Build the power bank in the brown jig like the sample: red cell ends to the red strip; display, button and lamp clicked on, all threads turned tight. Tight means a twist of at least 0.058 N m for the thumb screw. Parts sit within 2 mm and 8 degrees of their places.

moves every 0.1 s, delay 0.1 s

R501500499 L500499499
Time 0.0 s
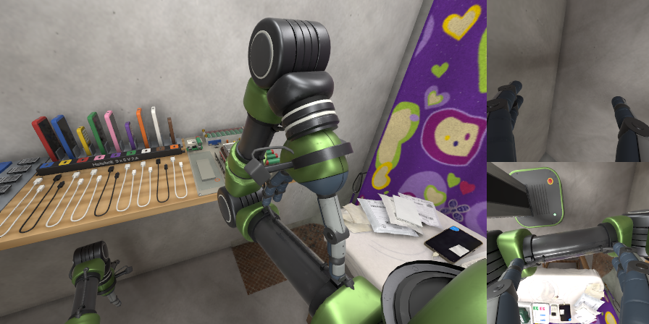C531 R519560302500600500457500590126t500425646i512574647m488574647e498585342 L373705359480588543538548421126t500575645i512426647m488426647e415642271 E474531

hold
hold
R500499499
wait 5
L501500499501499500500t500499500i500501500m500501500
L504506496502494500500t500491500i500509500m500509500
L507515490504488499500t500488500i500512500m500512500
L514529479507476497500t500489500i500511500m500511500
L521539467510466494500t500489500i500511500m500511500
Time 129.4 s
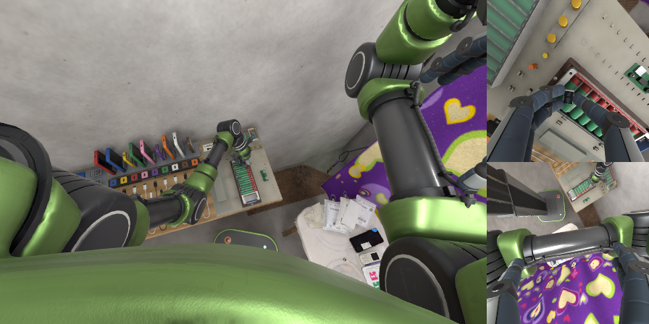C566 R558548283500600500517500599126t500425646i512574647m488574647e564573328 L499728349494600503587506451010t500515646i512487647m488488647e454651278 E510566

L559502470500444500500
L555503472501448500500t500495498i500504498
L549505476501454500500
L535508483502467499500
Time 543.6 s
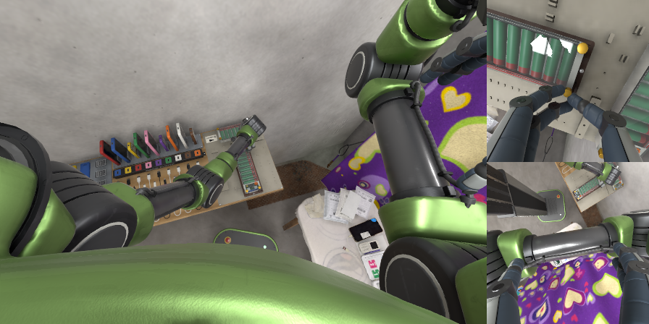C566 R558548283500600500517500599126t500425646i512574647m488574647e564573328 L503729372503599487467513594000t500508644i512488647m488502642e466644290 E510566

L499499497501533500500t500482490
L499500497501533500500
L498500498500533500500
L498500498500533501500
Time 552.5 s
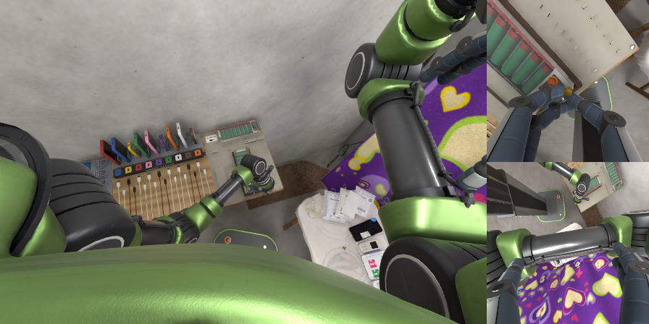C566 R558548284500600500517500599126t500425646i512574647m488574647e564573329 L515729317491599509578513439000t500507643i512488646m488502642e450654261 E510566

L499500502499533500500
L500500502500533500500
L500500502500532499500t500482490i500519492
L502500501500523499500
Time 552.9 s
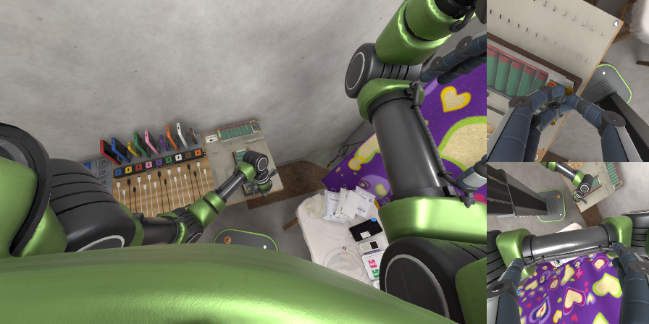C566 R558548284500600500517500599126t500425646i512574647m488574647e564573329 L515729318494599511550513414000t500505643i512488646m488501642e453653264 E510566

hold
hold
L504500500500502500500
hold
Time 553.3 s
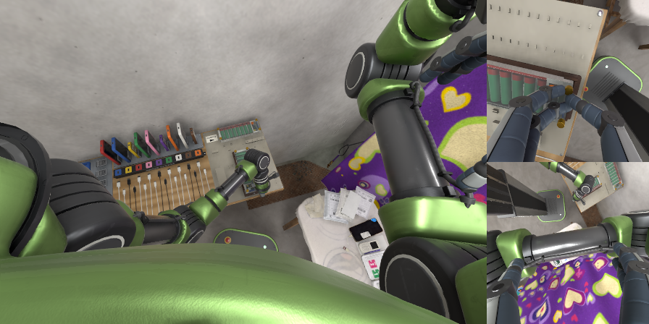C566 R558548284500600500517500599126t500425646i512574647m488574647e565573329 L515729318496599512537512408000t500505642i512488646m488501643e454653264 E510566

hold
L504497500
L504494500
L504491500
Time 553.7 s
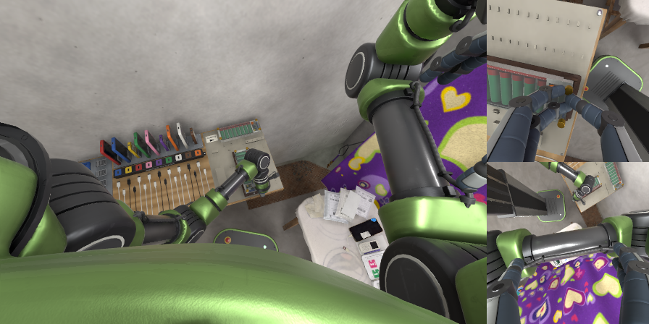C566 R558548284500600500517500599126t500425646i512574647m488574647e565573329 L514729318496599511537512408000t500504642i512488646m488501643e454653264 E510566

L504489500
Lm500511495
L503495498t500488493i500512495m500510496
Lt500487492i500512494m500510495
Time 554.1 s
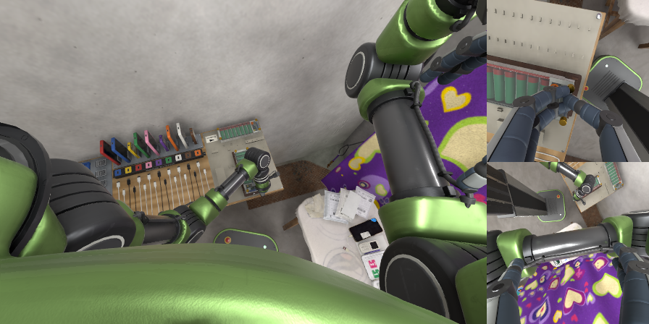C566 R558548284500600500517500599126t500425646i512574647m488574647e564573328 L514727318496599511536512408000t500502641i512494644m488499643e454653264 E510566

Lm500511495
Lt500486492i500511494m500512494
hold
Li500511495
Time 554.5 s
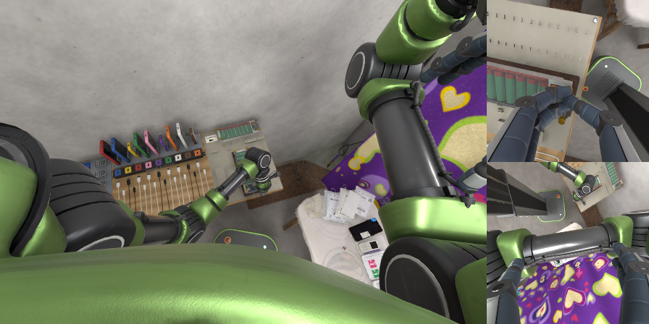C566 R558548284500600500517500599126t500425646i512574647m488574647e564573329 L515726318497599512536512408000t500501641i512497644m488500643e453653264 E510566

hold
hold
hold
Lt500490494i500507496m500508496
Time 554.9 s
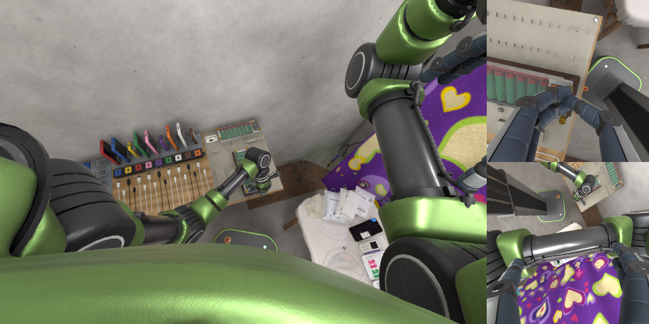C566 R558548284500600500517500599126t500425646i512574647m488574647e564573329 L515726318497599512536512408000t500502641i512497644m488499643e453653264 E510566

Lt500502500i500498500m500496501
Lt500514503i500489502m500486503
Lt500516504i500487503m500484504
Li500490502m500487503
Lt500505501m500494501
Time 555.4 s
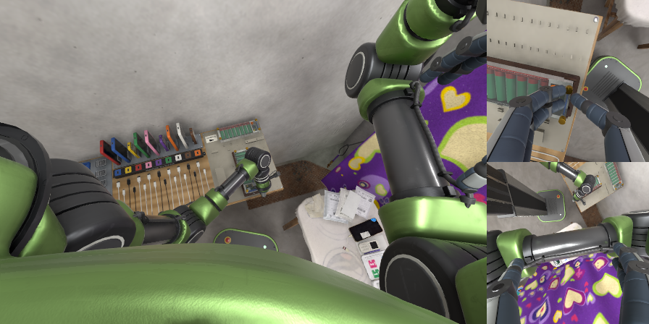C566 R558548284500600500517500599126t500425646i512574647m488574647e564573329 L515726318497599512536512408016t500517645i512485646m488484647e453653264 E510566

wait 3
Lm500501500
L500499499500498500500t500499501i500501500
L500500498500490500500
L501502498500480500500t500499500
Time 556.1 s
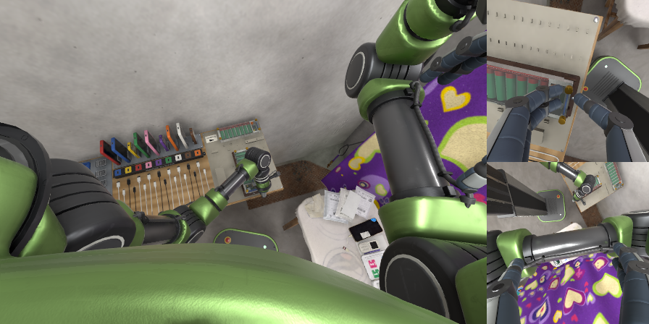C566 R558548284500600500517500599126t500425646i512574647m488574647e564573329 L515726318496599511539512409016t500517646i512484646m488484647e453653264 E510566

L501502497500467499500
L502500497500457499500
L502501498500451499500
L503503498500450500500
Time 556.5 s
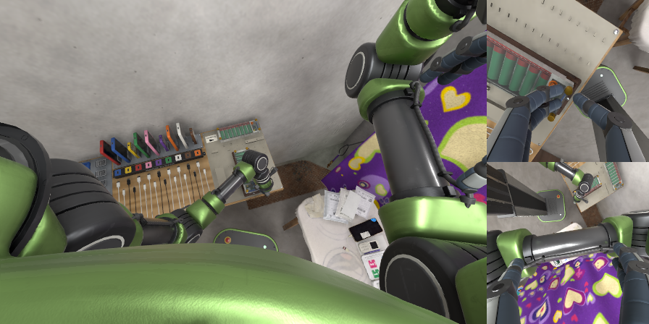C566 R558548284500600500517500599126t500425646i512574647m488574647e564573329 L515727317492599509575512435015t500516645i512485646m488484647e450654260 E510566

L502505499500455500500
L501505499501464500500
L500504500501478500500
L500502500501489500500
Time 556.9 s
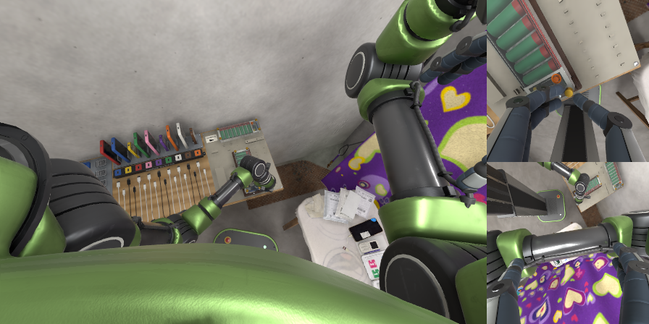C566 R558548284500600500517500599126t500425646i512574647m488574647e564573329 L516728317488599504596512474015t500516645i512485646m488484647e447654257 E510566

L500500499
hold
hold
hold
L500501499t500496500i500505500m500506500
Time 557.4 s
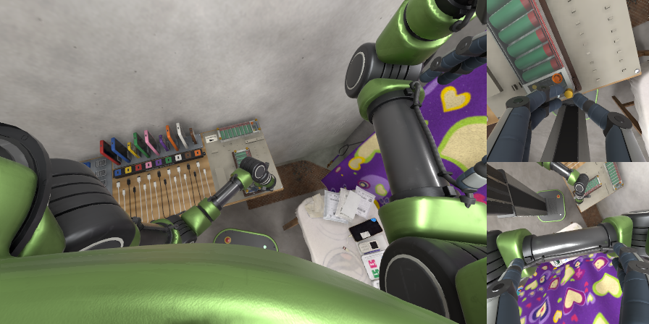C566 R558548284500600500517500599126t500425646i512574647m488574647e564573329 L516728317488599504597512477015t500516645i512485646m488484647e447654257 E510566

L500502498500501500500
Lt500495500i500505500m500506500
Lt500495500i500505500m500506500
L499501499t500501500i500501500m500506500
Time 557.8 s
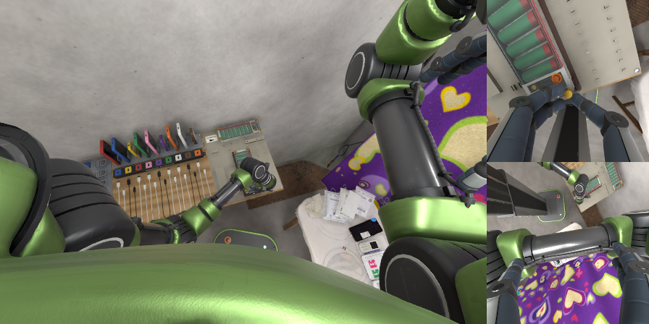C566 R558548284500600500517500599126t500425646i512574647m488574647e564573329 L516729317488599505596513477005t500512646i512487647m488492647e447654257 E510566

Lt500496498i500504498m500503498
L499502499t500487493i500511495m500508495
L500501499499502499500t500478489i500517492m500513492
L499501499499511499500t500478488i500519492m500513493
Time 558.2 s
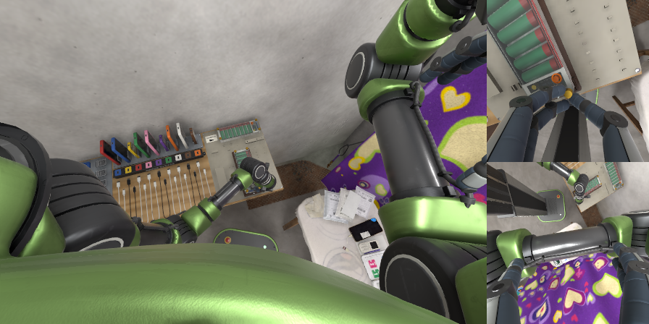C566 R558548284500600500517500599126t500425646i512574647m488574647e564573329 L516729317488599504596512476000t500509644i512488646m488500643e447654257 E510566

L498501499500521499500i500520491
L497501499500528500500
L497501500500532500500t500481490
L498501500500533500500
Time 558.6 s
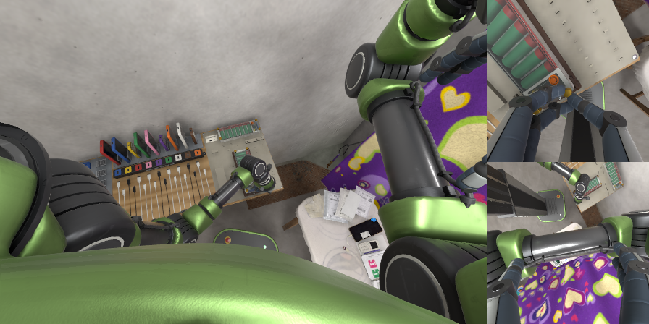C566 R558548284500600500517500599126t500425646i512574647m488574647e564573329 L516729317490599508584512447000t500508643i512488646m488502642e449654259 E510566

L498500501500533500500
L499500501499533500500
L499500501499533500500
L500501502500534500500t500484492i500521491
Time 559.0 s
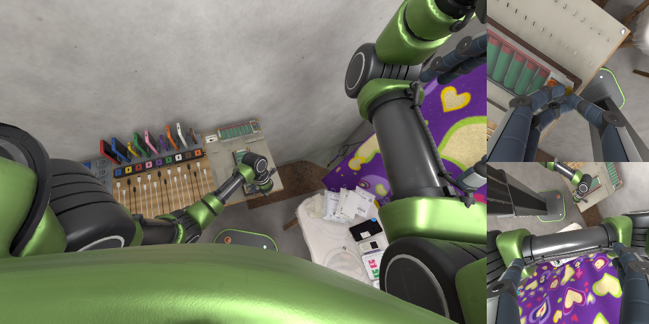C566 R558548284500600500517500599126t500425646i512574647m488574647e564573329 L515729317493599510562512422000t500506643i512488646m488502642e452654262 E510566

L500501502500532499500
L502501501500523499500t500483490i500519492
hold
L504501500500505500500
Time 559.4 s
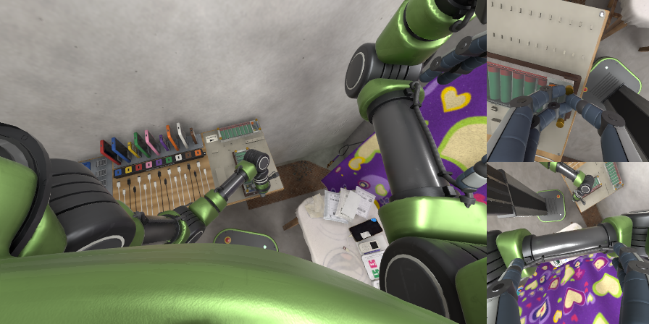C566 R558548284500600500517500599126t500425646i512574647m488574647e565573329 L515729318497599512537512408000t500505642i512489646m488501642e454653264 E510566

hold
hold
L501500499500500500500
hold
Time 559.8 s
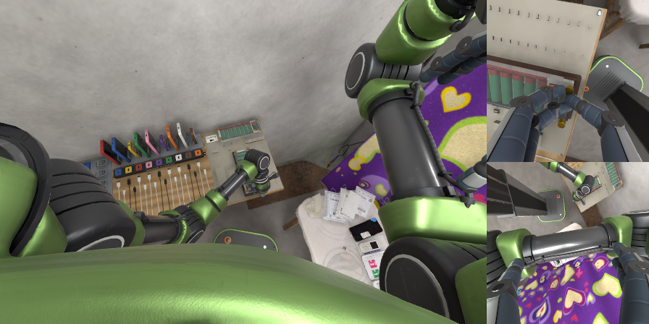C566 R558548284500600500517500599126t500425646i512574647m488574647e565573329 L514729318496599512537513408000t500504642i512489646m488501642e454653264 E510566

hold
hold
hold
L500499499500500500500
Lt500486492
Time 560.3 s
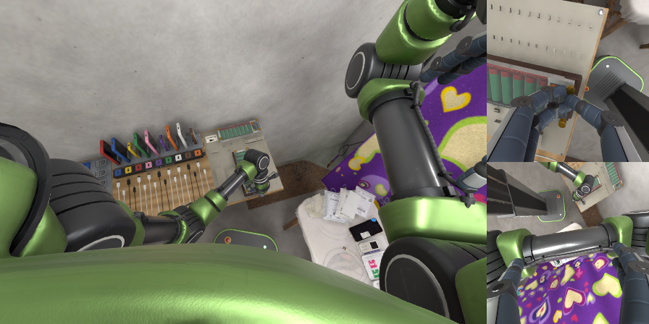C566 R558548284500600500517500599126t500425646i512574647m488574647e564573328 L514729318496599512537513408000t500503641i512490645m488500642e453653264 E510566

Lt500487492
Lm500509496
Li500516493
Lt500491494i500514494m500507497
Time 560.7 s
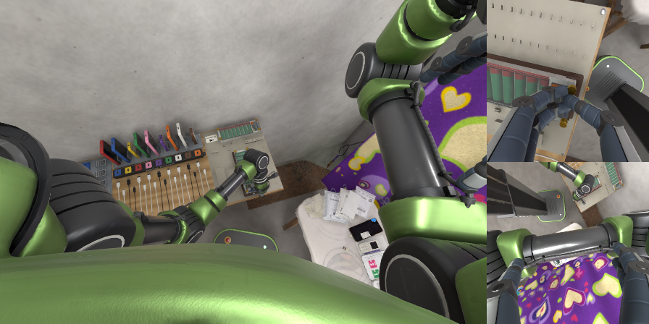C566 R558548283500600500517500599126t500425646i512574647m488574647e564573328 L513729318496599512537513408000t500502641i512492645m488499643e453653263 E510566

Lt500500498i500506497m500498500
Lt500512503i500496500m500487503
Lt500517504i500492501m500483504
Lt500516505i500492501
Lm500493502
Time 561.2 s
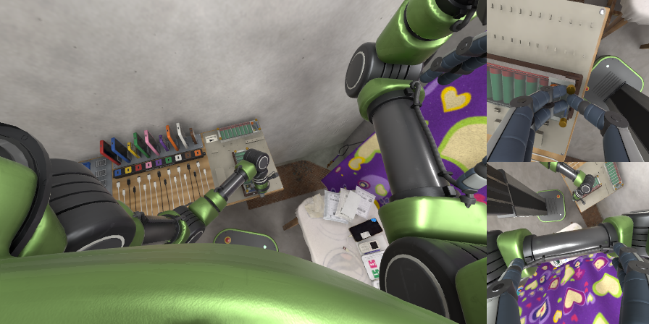C566 R558548283500600500517500599126t500425646i512574647m488574647e564573329 L514729318496599512537513408010t500514643i512487646m488487646e453653264 E510566

L501499499t500502501i500498500
L503497499500501500500
L504495499t500498500i500501500m500501500
L503491499500501499500
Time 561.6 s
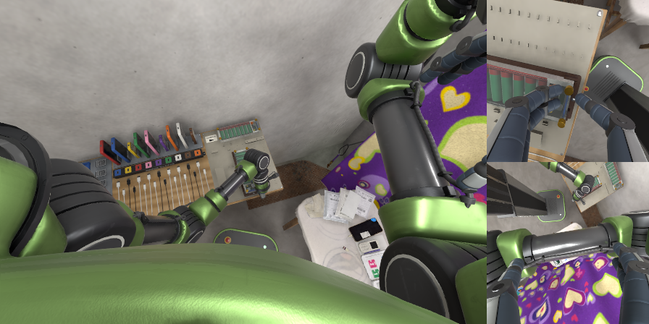C566 R558548284500600500517500599126t500425646i512574647m488574647e564573329 L514728318496599512537513408019t500519645i512484646m488482647e453653264 E510566

L502491499
Lm500501500
Lt500499500m500501500
L499499499
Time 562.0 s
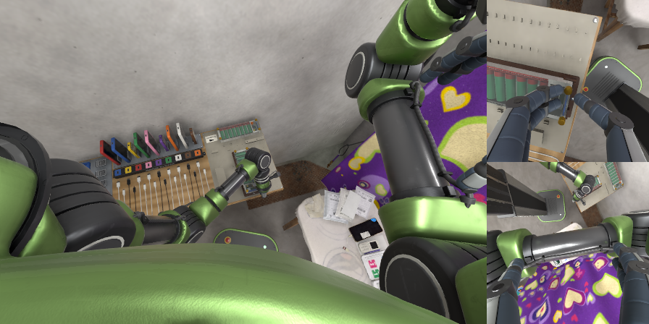C566 R558548284500600500517500599126t500425646i512574647m488574647e564573329 L515726318497599512536512408016t500517645i512484646m488484647e453653264 E510566

hold
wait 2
L491497496500492500500
L481495493499482500500
L468493489499470500500
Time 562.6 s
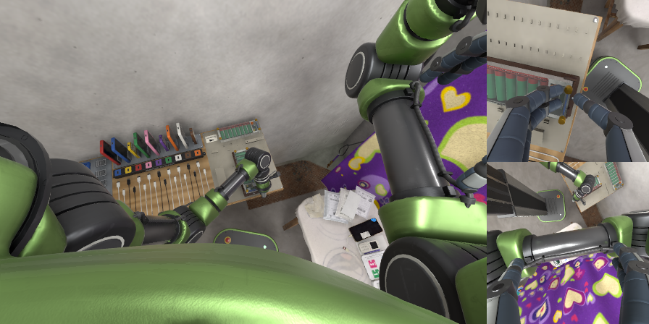C566 R558548284500600500517500599126t500425646i512574647m488574647e564573328 L512725317496599511543512411015t500517645i512485646m488484647e451654261 E510566

L461493488500463500500
L466496489500469500500
L478500492501479500500
L490502496501490500500
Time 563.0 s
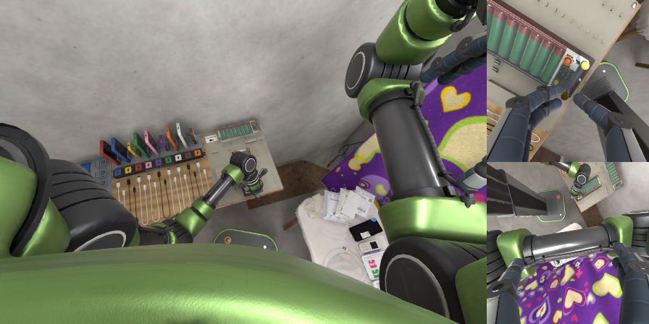C566 R558548284500600500517500599126t500425646i512574647m488574647e564573329 L502724314493599509570511430015t500517645i512485646m488484647e443654252 E510566

hold
hold
hold
hold
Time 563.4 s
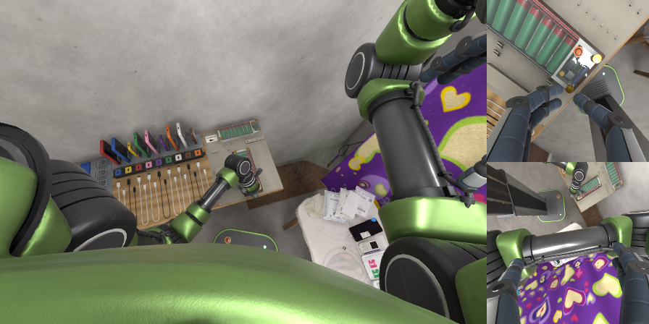C566 R558548284500600500517500599126t500425646i512574647m488574647e564573329 L501724313492599509574512434015t500517645i512485646m488484647e442654250 E510566

L499499498500500500500
L499501498
L499506498
L500510498
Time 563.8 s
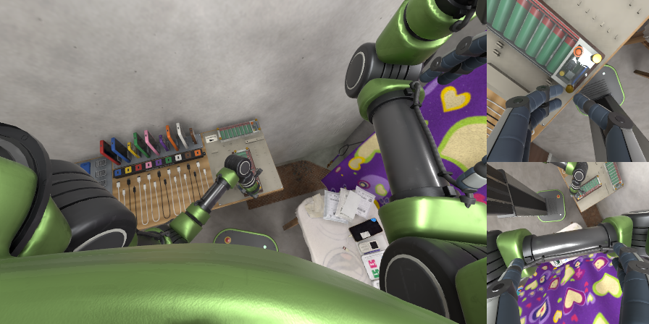C566 R558548284500600500517500599126t500425646i512574647m488574647e564573329 L501725313492599509574512434015t500517645i512485646m488484647e442654250 E510566

L500511499
L500509499
hold
hold
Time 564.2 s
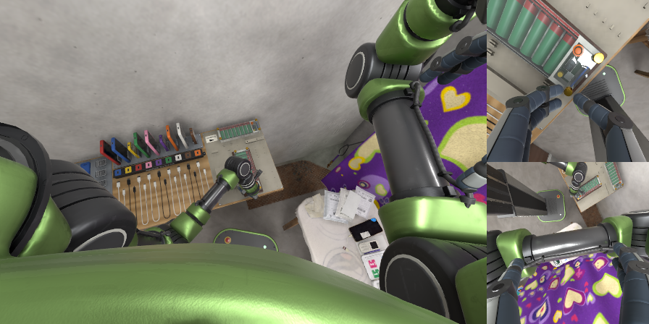C566 R558548284500600500517500599126t500425646i512574647m488574647e564573329 L501728313492599509574512434015t500517645i512485646m488484647e442654251 E510566

hold
L500501499t500497500i500504500m500505500
Lt500496500
L500501500t500496500i500505500m500506500
Lt500496500i500499500m500506500
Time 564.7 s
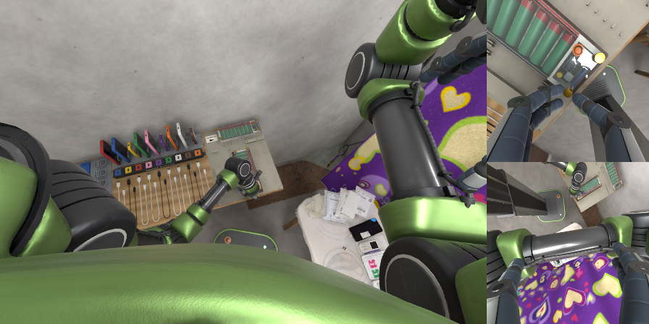C566 R558548284500600500517500599126t500425646i512574647m488574647e564573329 L501729313492599509574512434008t500513645i512487647m488489647e442654251 E510566

L500501499t500496500i500499500m500506500
Lt500501500m500506500
Lt500493497i500508498m500506497
L499500499500501500500t500484492i500515495m500511494
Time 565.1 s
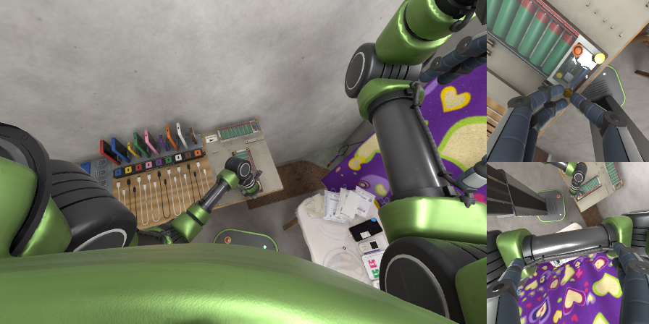C566 R558548284500600500517500599126t500425646i512574647m488574647e564573329 L501729313492599509574512434004t500512645i512486646m488495647e442654251 E510566

L499500499499510500500t500478488i500520491m500514491
L498500499499521500500t500480489
L498500500500529500500i500520491m500509495
L498500501500532500500
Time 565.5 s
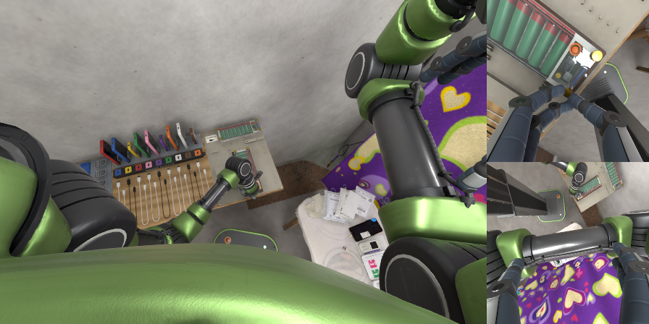C566 R558548284500600500517500599126t500425646i512574647m488574647e564573329 L500729313493599510564512424000t500508643i512488646m488502642e443654253 E510566

L499500501500532500500i500521491
L500500501500533500500
L500500501500533500500
L501500501500533500500
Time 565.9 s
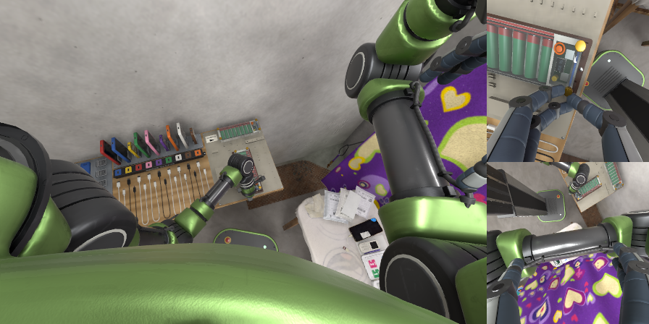C566 R558548284500600500517500599126t500425646i512574647m488574647e564573329 L500729313497599512532512406000t500507643i512488646m488502642e446654255 E510566

L501500501500533500500t500484492
L502500501500531500500
L503500500499523500500
hold
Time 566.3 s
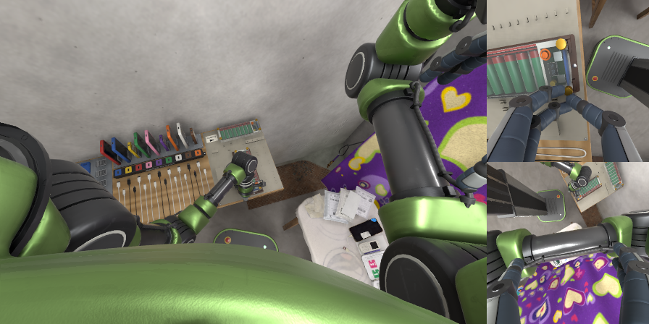C566 R558548284500600500517500599126t500425646i512574647m488574647e565573328 L499729314501599513497513401000t500506643i512488646m488501642e448654258 E510566

Lt500483491i500519492
hold
hold
L501499499500500500500
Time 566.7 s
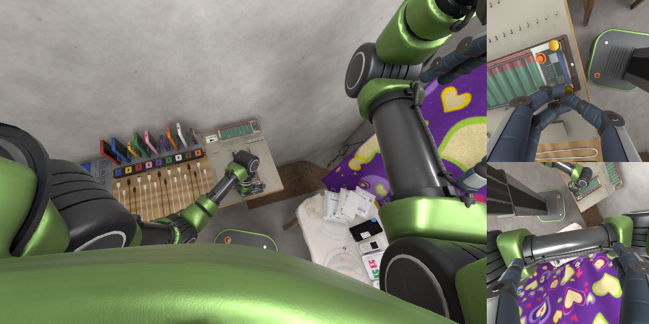C566 R558548284500600500517500599126t500425646i512574647m488574647e565573328 L499729314502599512490512401000t500505642i512488646m488501643e448654258 E510566

hold
hold
Li500519491m500511495
hold
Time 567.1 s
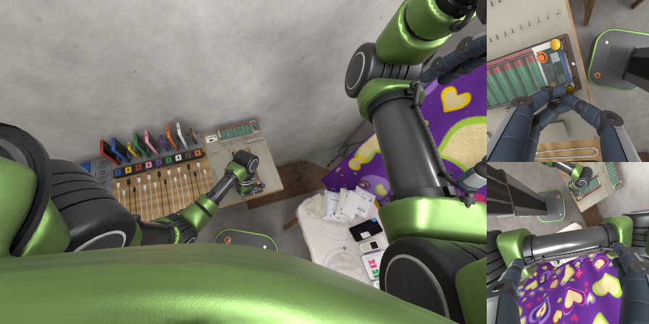C566 R558548284500600500517500599126t500425646i512574647m488574647e564573328 L499729315502599512490512401000t500503642i512490646m488500643e448654258 E510566

Lt500486492i500518492m500511495
Lt500493496i500512495m500504498
Lt500506501i500502498m500492501
Lt500514503i500496500m500485503
Lt500515503i500495500m500486503
